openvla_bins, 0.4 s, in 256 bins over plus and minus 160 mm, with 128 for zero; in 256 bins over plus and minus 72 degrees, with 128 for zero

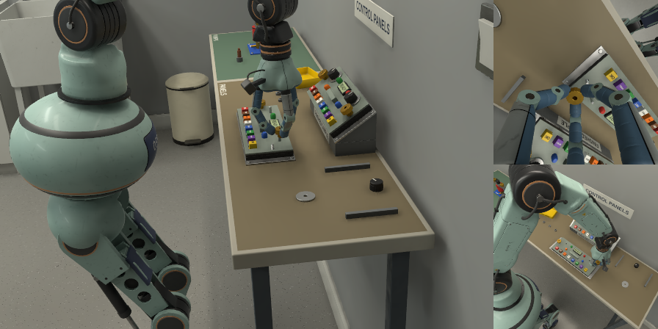R 68 -74 1234, 8 90 43, -35 -38 86, 19, tips 0 -18 146, 15 8 146, -15 8 146. Base. Camera 542, -7 -90 -43

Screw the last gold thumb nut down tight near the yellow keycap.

116 132 138 126 109 119 7 128 128 128 128 128 128 128 128 128 128 128 128
